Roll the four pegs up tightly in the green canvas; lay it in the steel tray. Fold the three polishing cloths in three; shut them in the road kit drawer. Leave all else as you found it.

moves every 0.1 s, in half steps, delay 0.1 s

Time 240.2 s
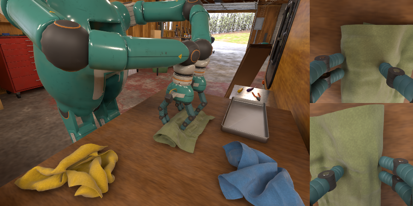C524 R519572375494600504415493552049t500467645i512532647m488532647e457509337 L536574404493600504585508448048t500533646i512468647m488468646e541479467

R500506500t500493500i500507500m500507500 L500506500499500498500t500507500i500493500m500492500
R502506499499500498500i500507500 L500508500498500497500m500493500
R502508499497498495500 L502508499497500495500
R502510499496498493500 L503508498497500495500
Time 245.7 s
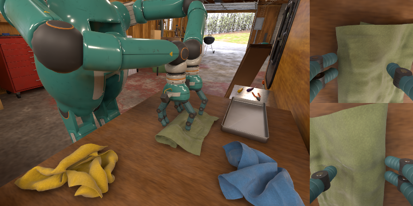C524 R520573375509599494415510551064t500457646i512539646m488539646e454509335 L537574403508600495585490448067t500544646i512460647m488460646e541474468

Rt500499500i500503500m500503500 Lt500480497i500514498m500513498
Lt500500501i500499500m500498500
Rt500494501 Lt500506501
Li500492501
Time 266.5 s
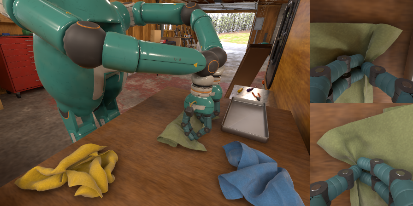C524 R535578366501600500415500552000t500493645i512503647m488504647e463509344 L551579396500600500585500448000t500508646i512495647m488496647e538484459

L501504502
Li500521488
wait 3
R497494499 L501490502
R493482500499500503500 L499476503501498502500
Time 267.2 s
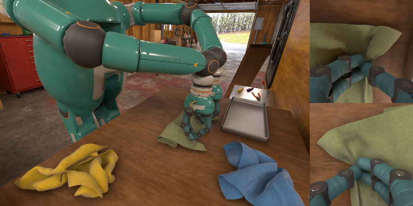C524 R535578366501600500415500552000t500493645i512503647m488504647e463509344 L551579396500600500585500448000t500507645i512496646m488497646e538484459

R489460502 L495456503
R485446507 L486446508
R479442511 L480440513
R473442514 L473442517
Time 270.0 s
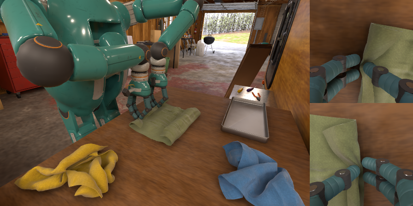C524 R487577395499600500414500552003t500489645i512509646m488509646e447516332 L503579425500600500586500448004t500511645i512490646m488490646e540471468

R490500506i500510500 L490500504t500509500i500491500m500491500
R488498507t500499500i500502500m500502500 L488498507t500503500i500497500m500497500
R488496507t500497500i500504500m500504500 L486496508t500503500i500497500m500497500
R488492507t500495500i500505500m500505500 L490492506t500505500i500495500m500495500
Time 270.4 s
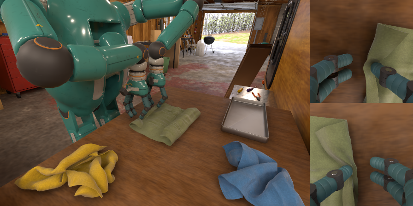C524 R484577397500600500414500552024t500479645i512520646m488520647e447516332 L501578426500600500586500448025t500522645i512480646m488479646e540472468

R492474505t500492500i500508500m500508500 L492474505t500507500i500493500m500493500
R497454502 L497454502e495460508
R507448489m500504500 L512448497e493450516
R516452473 L529452494
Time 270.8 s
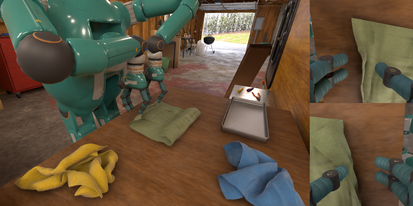C524 R483570398500600500414500552038t500472645i512527647m488527647e448514331 L500571427500600500586500448038t500528645i512473647m488473646e540467469

R530454458 L548454487i500499500
R538464451 L559462482
R546474453 L562472475
R553482456 L561482469
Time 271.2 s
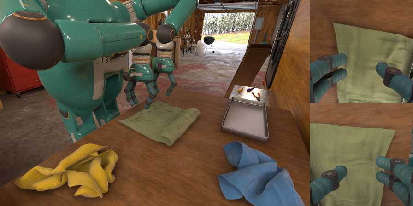C524 R489561388499600500415499552040t500471646i512528647m488528647e447506327 L510562424499600500586501448040t500529645i512472647m488472646e540459476

R559490459 L562490464
R565494460 L563492461
R558498464 L556496465e500506488
R544498473 L544498473
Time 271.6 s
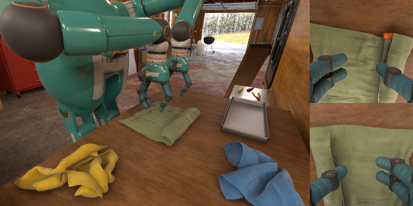C524 R501559380499600500414499552040t500471646i512528647m488528647e448503327 L522560417499600500586501448040t500529645i512472647m488472646e540460477

R524498485 L525498484
L508498495499500498500
hold
hold
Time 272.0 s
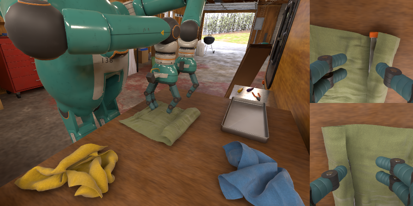C524 R507558377499600500414499552040t500471646i512528647m488528647e450502328 L529559414500600500586500448040t500529645i512472647m488472646e540461475

R502502499t500504500i500496500m500496500 L500502496t500496500i500504500m500504500
R504504500t500512500i500488500m500488500 L499502491t500488500i500512500m500511500
R508504502t500512500i500488500m500488500 L498504489i500512500m500511500
R508506502t500504499i500497499m500497499 L500506488t500497499i500503499m500502499
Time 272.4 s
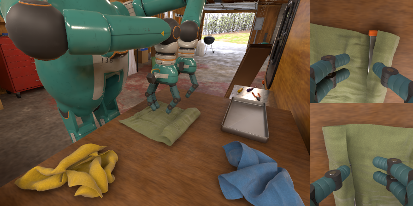C524 R508559377499600500414499552026t500478646i512521647m488521647e450502329 L529560412500600500586500448026t500522645i512479647m488478646e540461474

R510508501t500513495i500490497m500489497 L500508486t500488496i500509497m500510497
R513510499t500504499i500497499m500497499 L504510483t500499500i500501500m500501500
R515510498t500511496i500491497m500491497 L506512482t500489497i500509498m500508498
R515512498501500497500t500496503i500501502m500502502 L507514484t500483492i500515495m500514495
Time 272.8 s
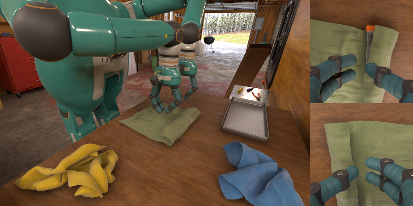C524 R510560377499600500414499552008t500488643i512514645m488513645e452503330 L529561410500600500586500448011t500514643i512485645m488485645e540463472

R514514496t500502500i500498500m500497500 L508514486t500500501i500500501m500500501
R515518493t500495503i500503502m500502502 L510516486t500500501i500500501m500501501
R518526491m500501501 L516526488t500511506i500493504m500494504
R518534491 L519536488t500507503i500496502
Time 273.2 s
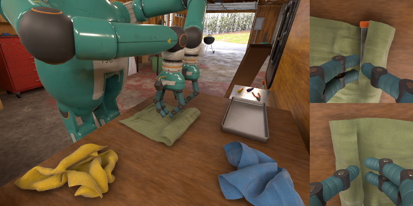C524 R514564375500600500414500552008t500487645i512513646m488512646e453504331 L531565406500600500586500448002t500508643i512490645m488489645e540466468

R514534492 L515534491
R510528494 L508526495
R505518497 L503518498i500499500m500499500
R502512499 L502514499
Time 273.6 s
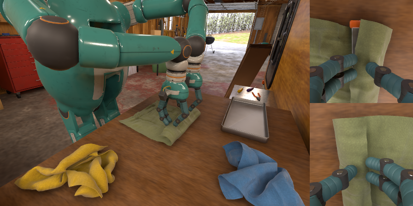C524 R516571374500600500414500552011t500485646i512514646m488513647e453507333 L534572404500600500586500448011t500515645i512487647m488487647e540472466

R503508498 L505508497
R507504496 L507504496
R514500492 L514500492
R520496487 L520498487
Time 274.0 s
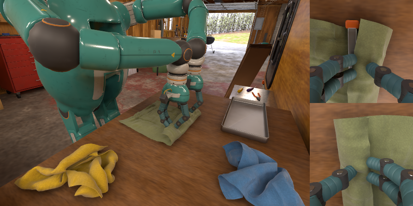C524 R517572373500600500415500552011t500485646i512514646m488513647e454508333 L535573403500600500586500448012t500515645i512486647m488486647e540473465

R522498486 L520498487
R522500486 L520500487
R522504486 L522504486
R522506486 L522506486
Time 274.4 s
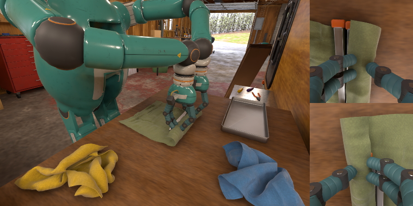C524 R522572370500600500414500552012t500485646i512514646m488513647e456508335 L540573401500600500586500448012t500515645i512486647m488486647e540475464

R520510487m500501500 L520508487
R519514486 L520512487
R519518486m500502501 L520518487
R519522486i500500501 L521522489i500499501
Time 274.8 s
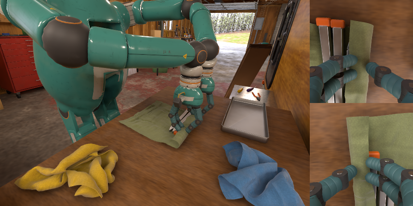C524 R527572368500600501414500552011t500485646i512514646m488512645e458507337 L544574398500600500586500448011t500515645i512487646m488487646e539478462

R519526486m500503502 L521522489m500498501
R518528484 L520510487
R515526486i500505503 L519506486
R517508489t500496500i500507502m500505501 L518502487t500504500i500496500m500496500
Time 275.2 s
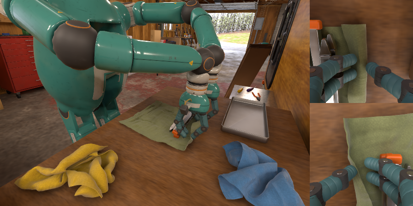C524 R531577365499600501415499552011t500485646i512513646m488515647e460509340 L548578395499600500586501448012t500515645i512486647m488486647e539483460

R512500493i500505500m500503500 L512500493
R507496496 L508498497
R506476499t500498500i500501499 L503476498
R503456501t500496500i500503500m500503500 L500456500t500504500i500496500m500496500
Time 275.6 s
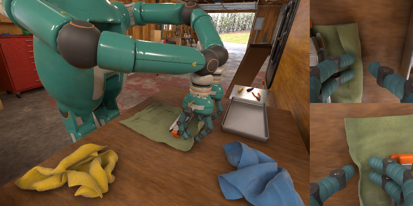C524 R533576363500600500414500552019t500482646i512518647m488518647e462509342 L551578394500600500586500448019t500518645i512483647m488483647e538484458

R493450504t500495500i500505500m500505500 L495450503t500505500i500495500m500495500
R485456507 L486456508m500495500
R475462513 L476462515
R466466521t500497500i500503500m500503500 L466468521t500503500i500497500m500497500e503458520
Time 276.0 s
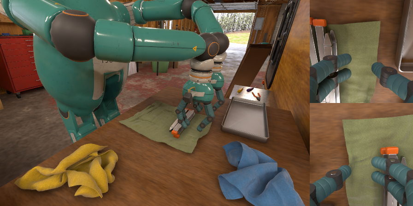C524 R531566364501600500415500552028t500477646i512522647m488522647e461504339 L549567395500600500586500448028t500523645i512478647m488478647e539477461

R459478525 L461478524
R458486526e483492480 L458486526m500498500
R459492525 L459492525
R466494521 L466494521
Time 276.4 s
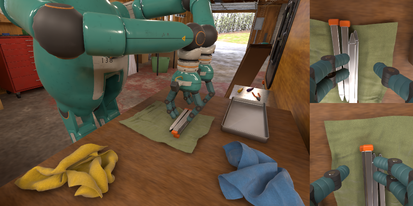C524 R523561370501600500415501552033t500474646i512525647m488524647e457502334 L540562400500600500586500448033t500526645i512475647m488475647e539469465

R480498513 L481498514
L494500506
hold
R500502500
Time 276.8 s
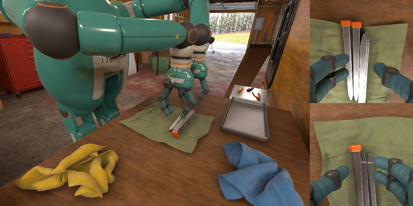C524 R519560372501600500415500552033t500474646i512525647m488524647e455502332 L537562403500600500586500448034t500526645i512475647m488475647e540467468

Rt500497500i500503500m500504500 L497502499499502498500i500501500m500501500
R494500490t500492500i500508500m500509500 L495504496495502492500t500496499i500504499m500503499
R487498480t500492500 L495506492491500485500t500498500i500502500m500502500
R482498471 L490510487486500478500t500495499i500504499m500504499
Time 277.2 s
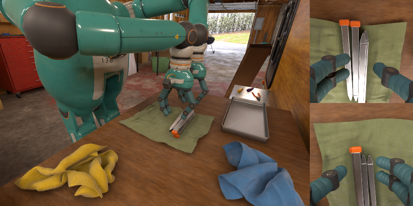C524 R518560371500600500414500552043t500469646i512529647m488530647e454502332 L536562402504600497585495448030t500524645i512477647m488476646e539466467

R479496466498502501500 L488516484484500475500t500501500i500501500m500499500
R479496466 L487518482484500475500t500501500i500499500m500500501
R481496469501500502500 L488520484485500476500m500499501
R485498476 L489520486487500480500
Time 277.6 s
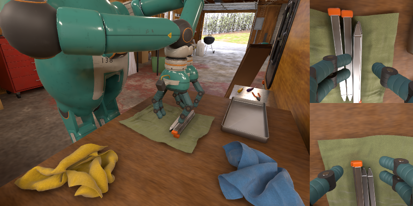C524 R514560364500600500415500553050t500466646i512533647m488533647e449501327 L534566398523596486582474449029t500524645i512478646m488477647e537463464

R489498483 L491520485492500486500t500500501e490508473
R495500492 L494522487496500493500
L497524488
L499526491
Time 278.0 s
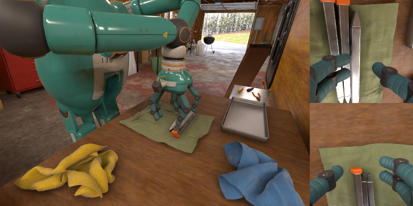C524 R512559361500600500415500552050t500466646i512533647m488533647e446501325 L533570395531593481579464451030t500524646i512477647m488477647e535465458

L502520492
L503510493
L506504494
L508500495
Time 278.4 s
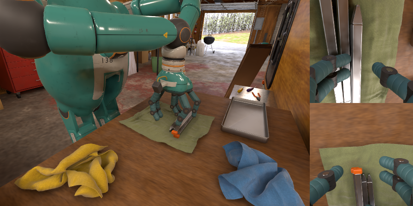C524 R512559361500600500415499552050t500466646i512533647m488533647e446501325 L533574394531593481579464451029t500524646i512477647m488477647e535469456

L508500495
L507500496
hold
L498500501
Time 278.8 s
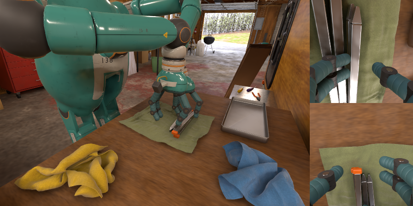C524 R512559361500600500415500552050t500466646i512533647m488533647e446501325 L535574392531593481579464451030t500524646i512477647m488477647e535470456

L493500504
L495502503
L498504501
hold
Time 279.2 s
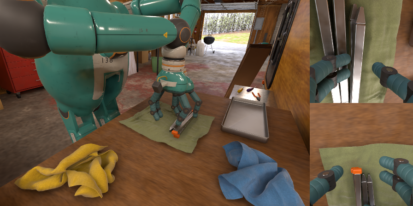C524 R512559361500600500415500552050t500466646i512533647m488533647e446501325 L534574393531593481579464451030t500524646i512477647m488477647e535470456

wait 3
L500502500
hold
L500504500
hold
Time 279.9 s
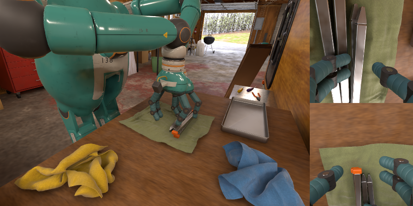C524 R512559361500600500415500552050t500466646i512533647m488533647e446501325 L534574393531593481579464451029t500524646i512477647m488477647e535470456

hold
L498502501
L496502500
L493502500m500499500
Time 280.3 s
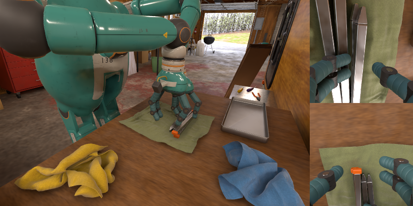C524 R512559361500600500415499552050t500466646i512533647m488533647e446501325 L534575393531593481579464451029t500524646i512478646m488478647e535470456

L490502499
L487502498
L487502498i500498501m500498500
L487502498
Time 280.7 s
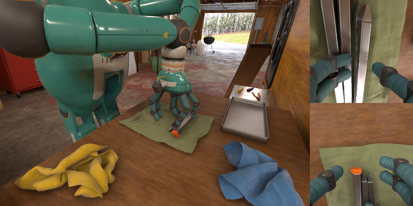C524 R512559361500600500415499552050t500466646i512533647m488533647e446501325 L532575393531593481579464451028t500524646i512479646m488479646e535470455

L487502498i500497501m500497501
L490502499
L493500500i500496501m500497501
L494502499
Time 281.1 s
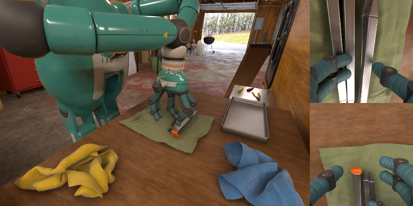C524 R512559361500600500415499552050t500466646i512533647m488533647e446501325 L529575393531593481579464451028t500524646i512479646m488478646e535471454

L497502499i500496501m500497501
Lm500497501
hold
Li500496502
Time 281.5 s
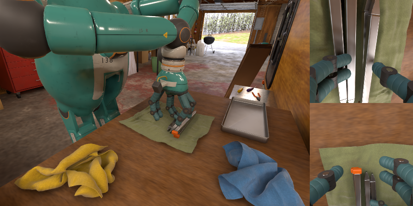C524 R512559361500600500415499552050t500466646i512533647m488533647e446501325 L529575393531593481579464451028t500524646i512478646m488478646e535471454

L501498502502500503500
L501492502505500508500
L501488502507498512500i500497500m500499500
L499486503507498515500i500501499m500501500
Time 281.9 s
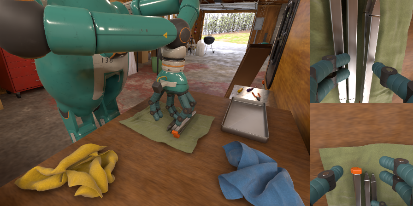C524 R512559361500600500415499552050t500466646i512533647m488533647e446501325 L528574393529594482580466450030t500524646i512477648m488476647e535470455

L496490505508500516500t500502500i500500499m500499500
L493496507509500515500
L487502510509500515500t500502500
L484504512509500515500
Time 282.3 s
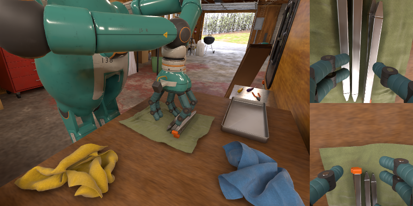C524 R512559361500600500415500552050t500466646i512533647m488533647e446501325 L527572394517598489584480449032t500525646i512475647m488475647e536469457

L483504511508500514500
L486504508506500510500
L492508505
L497514502501500502500
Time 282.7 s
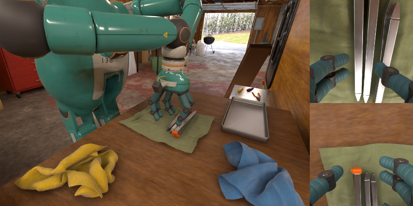C524 R512559361500600500415500552050t500466646i512533647m488533647e446501325 L524573397507600495585491448034t500526646i512475647m488475647e536471458

L498518501
L500518500
L500512500
L500506500
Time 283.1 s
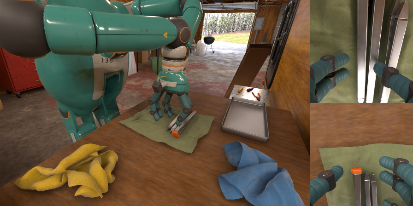C524 R512559361500600500415500552050t500466646i512533647m488533647e446501325 L523576397507600495585492448034t500526646i512475647m488475647e537474457

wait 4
L500502500
hold
L500502500
L500504500
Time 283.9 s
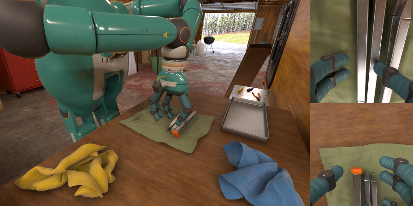C524 R512559361500600500415500552050t500466646i512533647m488533647e446501325 L523577397507600495585492448034t500526646i512475647m488475647e537474457

hold
L498502501
L497500502t500501500
L494502501
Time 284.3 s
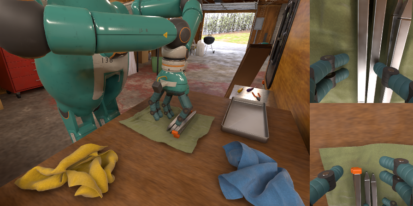C524 R512559361500600500415499552050t500466646i512533647m488533647e446501325 L523577397507600495585492448034t500526646i512475647m488475647e536474457

L492502503
L489502502
L489502502
L489502502
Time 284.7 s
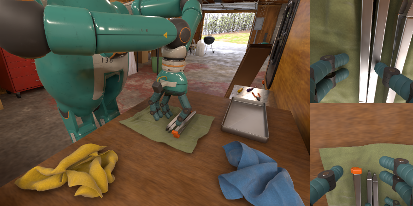C524 R512559361500600500415499552050t500466646i512533647m488533647e446501325 L522577397507600495585492448035t500527646i512475647m488475647e536474456

L490502504
L490502504t500499499
L492502503t500498499
hold
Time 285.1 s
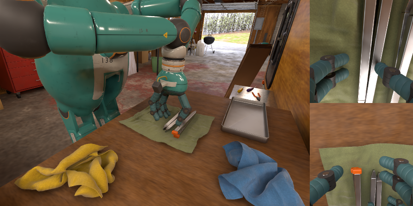C524 R512559361500600500415499552050t500466646i512533647m488533647e446501325 L520577398507600495585492448035t500527645i512475647m488475647e536474456

hold
hold
L501494502
L501490506501500502500t500499501
L504492514
